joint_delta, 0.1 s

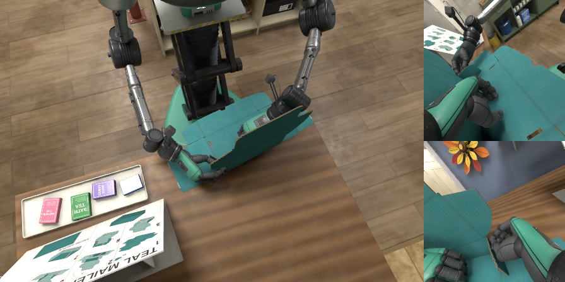R joints 5 13 -3 90 79 -45 6, 511 -100 857, 9 93 -36, 100 -10 -1, 0, tips 16 53 117, 21 59 124, 4 57 123, -12 57 121, -28 59 109. L joints 33 29 -46 94 66 -69 -46, 430 38 817, 0 2 -100, -10 100 2, 30, tips 15 -24 125, 21 -69 125, 4 -69 125, -12 -70 122, -28 -72 109. Torso joints 305. Base. Camera 700 -198 1598, -35 12 -93, 31 95 1

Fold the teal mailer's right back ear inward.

R511502494485515485472507t499480507i500504501m500507502r500507500l500507500 L498496494490492504500510t500501500i500483502m500495501l500500500 B500500500
